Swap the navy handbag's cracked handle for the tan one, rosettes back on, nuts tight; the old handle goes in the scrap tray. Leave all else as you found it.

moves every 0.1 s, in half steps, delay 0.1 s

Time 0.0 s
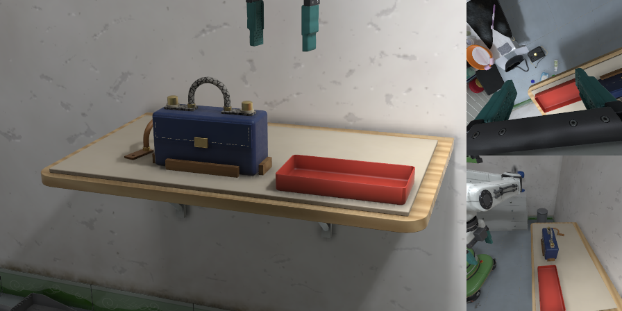C519 R519557549500600500420500560094e458512602

hold
R500492500e497484503
R500480500e499462503
R500474500e500458504
R500478500e499472503
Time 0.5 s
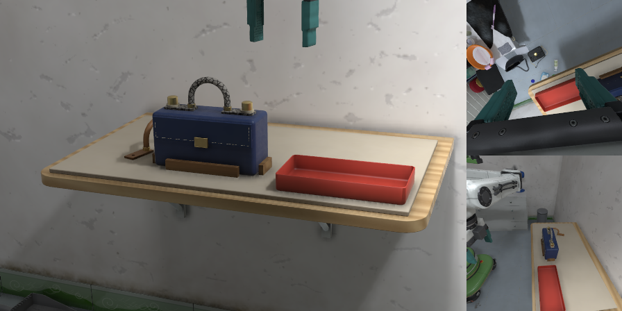C519 R519554549500600500420500560094e457508603

R499486498
hold
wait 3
R500500500
R500508500e500510500
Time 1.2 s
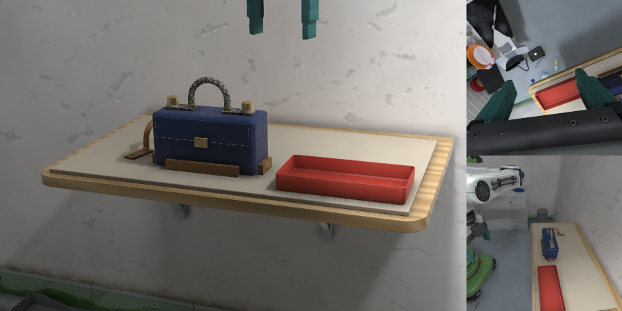C519 R519552549500600500420500560094e457504603

R500522500e500524500
R500538500e498538501
R500548500e498546501
R500554500e498552501
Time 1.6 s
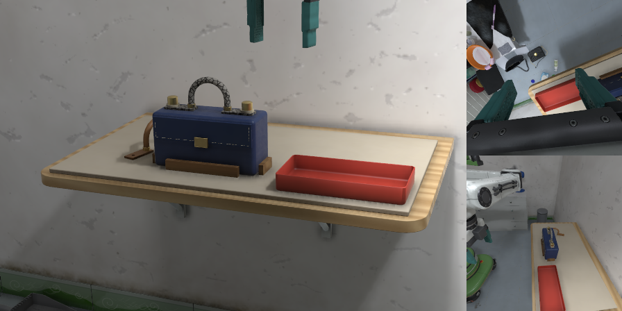C519 R519556549500600500420500560094e457509603

R500550500e500550500
R500546500e500546500
R500540500e500542500
R499538498e500538500
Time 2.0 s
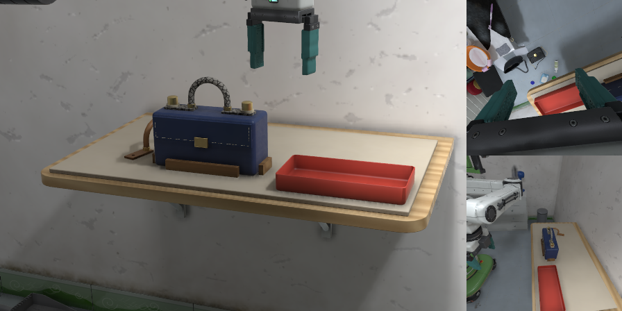C519 R519568549500600500420500560094e457520603

R499532498e499532503
R500536500e500538500
R500536500e501540502
R500526500e500532500
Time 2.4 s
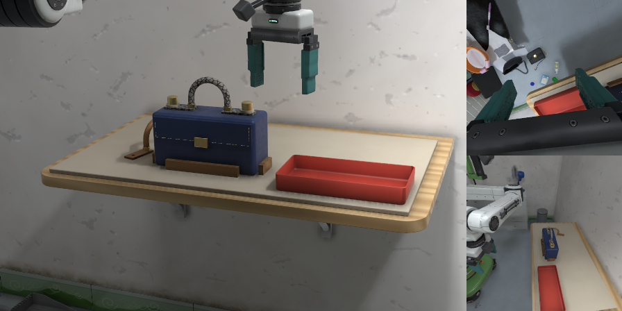C519 R519576549500600500420500560094e457528603

R500510500
R500502500
hold
hold
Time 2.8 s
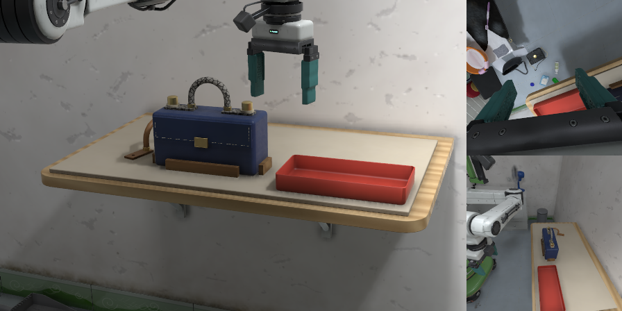C519 R519579549500600500420500560094e457532603

hold
hold
B503497506
B508492517
B514487528
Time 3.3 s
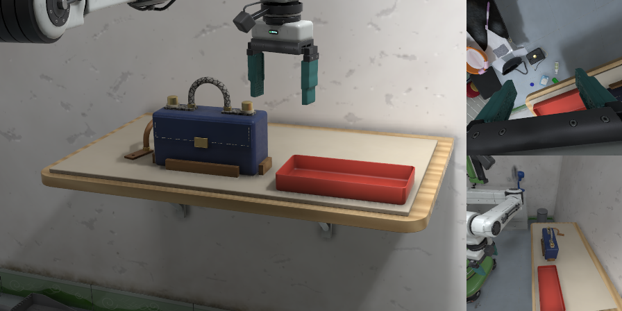C519 R519579550500600500420500559094e457532604

B520483539
B525479549
B530476557
B533473563
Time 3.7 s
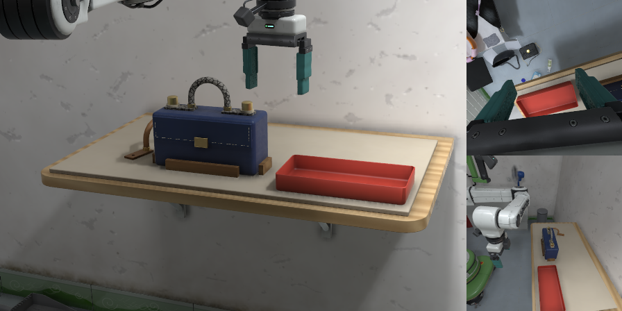C519 R517579570500600500413500549094e449532615

B536471569
B538470572
B538470573
B537470572
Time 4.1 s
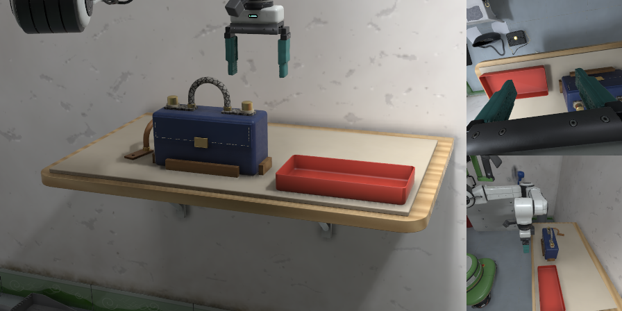C519 R509579603500600500405500530094e433532633

B536471569
B533473564
B530475558
B525478550
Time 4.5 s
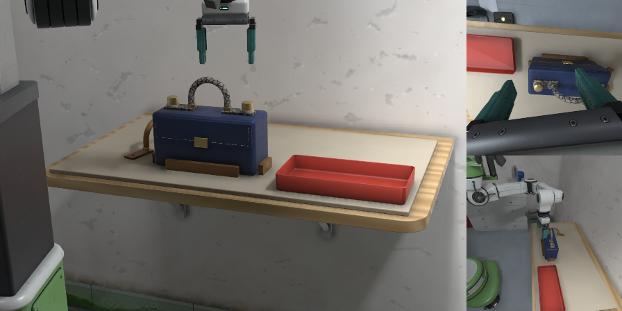C519 R493579635500600500400500509094e412532648

B520483540
B515488529
B509492518
hold
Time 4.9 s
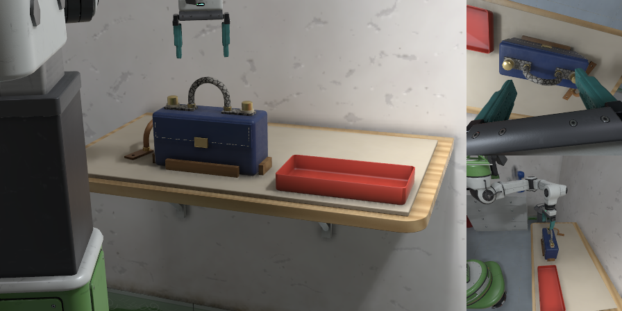C519 R480579652500600500400500496094e398532654

hold
hold
hold
hold
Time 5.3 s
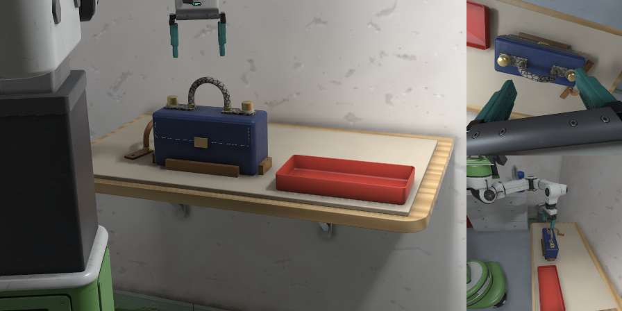C519 R479579653500600500400500495094e397532655

E498500
E484500
E459499
E428499
E398498
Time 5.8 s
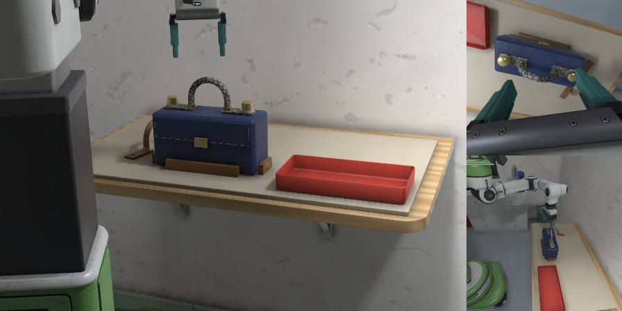C519 R479579653500600500400500495094e397532655

E374497
E356497
E347497
E347497
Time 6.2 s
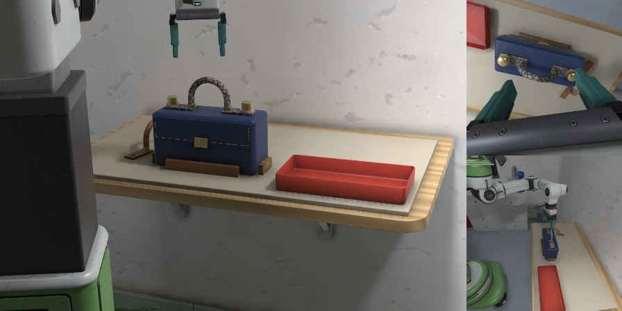C519 R479579653500600500400500495094e397532655

E356497
E373498
E399498
E430499
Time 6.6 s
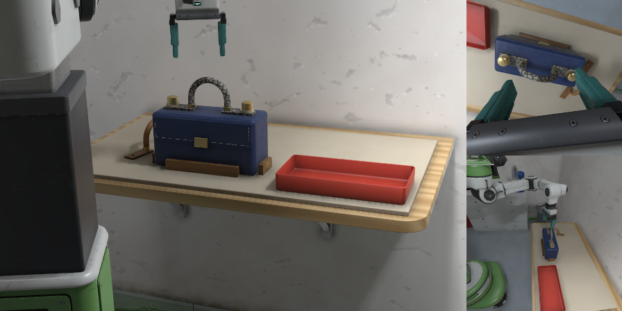C519 R479579653500600500400500495094e397532655

hold
hold
hold
hold
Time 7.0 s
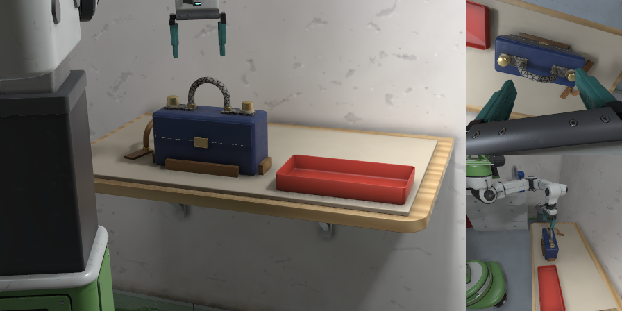C519 R479579653500600500400500495094e397532655

hold
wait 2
R503492499500520500500
R504486500500542500460
R510480498500568500460
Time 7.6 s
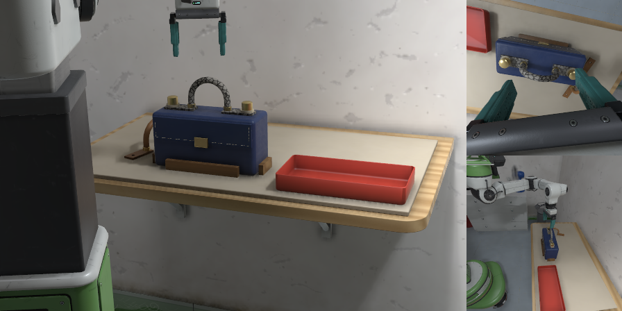C519 R479578653500600500400500505094e397532655

R516480498500590500460
R526482496500602500500
R532488496500608500460e534488508
R536492496500608500460e534480508
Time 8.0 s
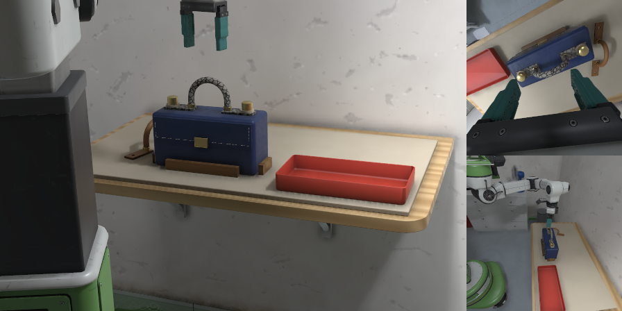C519 R482575652500600500418500558081e401531656

R539496495500608500466e534464506
R542498494500608500500e541476506
R542500494500608500500e541494506
R543504496501610498500e541508506
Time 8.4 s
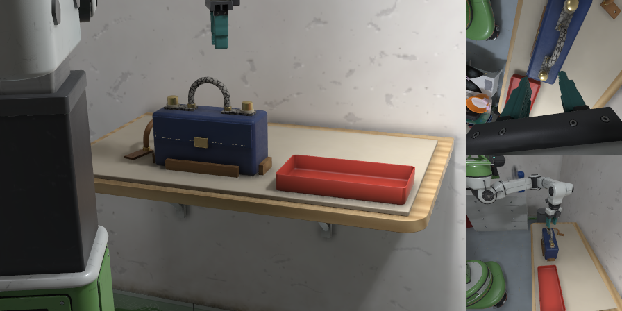C519 R492574651500600500495500600040e409526658

R539508495501610498500e537510505
R536510496500608500500e535508504
R532514496500608500500e533514503
R528518497501608498500e525518502
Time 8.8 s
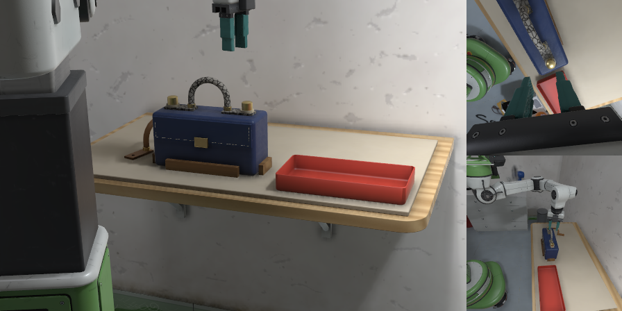C519 R499575651500600500561500580038e418528659

R523522497501608498500e523518501
R519528497500610500500e518516503
R514532497500610500500e512514503
R507538499500608500500e504522500
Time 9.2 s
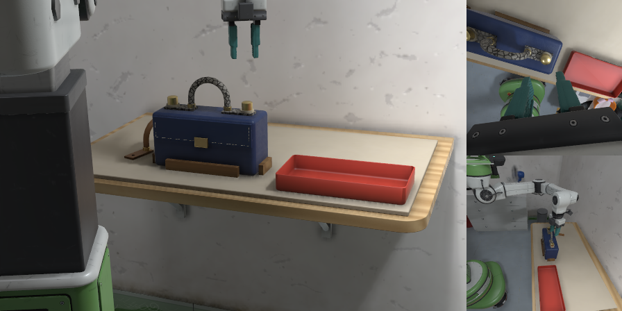C519 R505581650500600500600500501038e423531659

R503538499501608498500e498524499
R500542500501606498500e498520499
R500542500500602500500e498520499
R500536500500590500500e498516499
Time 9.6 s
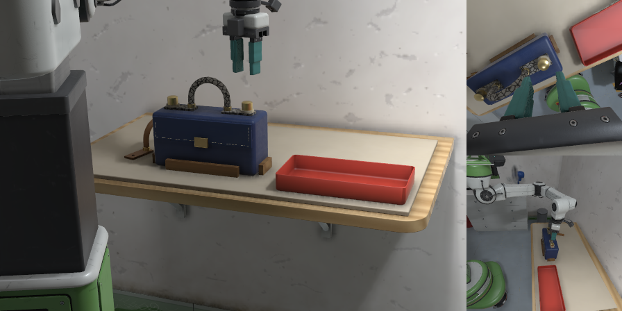C519 R505590650500600500572500430038e423536659

R500530500500572500500
R498526499500544500500
R500520500500520500500
R500512500
